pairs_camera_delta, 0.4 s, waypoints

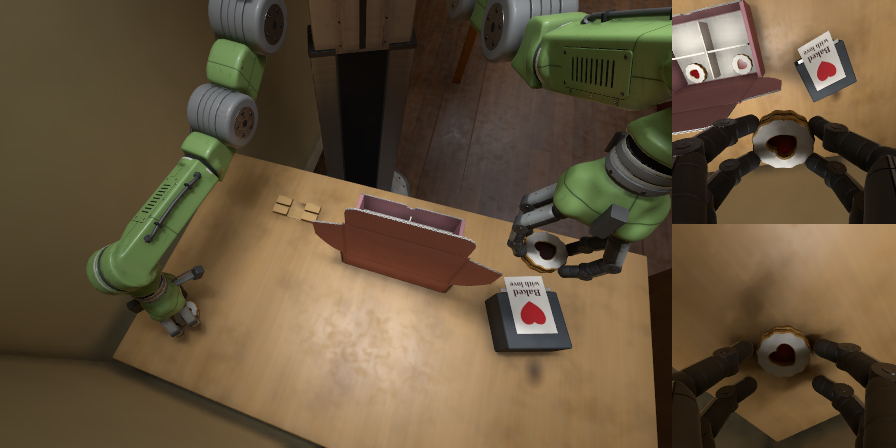R -347 194 732, -5 51 86, 57 72 -39, 51, tips 19 -33 146, 18 33 146, -18 34 147, -18 -33 147. L 281 33 434, -1 54 84, 86 43 -26, 41, tips 19 28 146, 18 -29 147, -18 -29 147, -18 28 146. Base. Camera 1561, -6 -43 -90

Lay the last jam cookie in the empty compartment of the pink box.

R: position x=+1 y=+9 z=+19 rotation rx=-0.2 ry=-0.2 rz=-0.1 grip=+1 thumb thumb_x=+0 thumb_y=+1 thumb_z=+0 index index_x=+0 index_y=+0 index_z=+0 middle middle_x=+0 middle_y=+0 middle_z=+0 ring ring_x=+0 ring_y=+0 ring_z=+0 | L: position x=+0 y=+0 z=+0 rotation rx=+0.0 ry=-0.1 rz=+0.0 grip=-15 thumb thumb_x=+0 thumb_y=-5 thumb_z=-1 index index_x=+1 index_y=+7 index_z=-1 middle middle_x=+1 middle_y=+7 middle_z=-1 ring ring_x=+1 ring_y=-8 ring_z=-2 | base forward=+0 left=+0 turn_left=+0.0
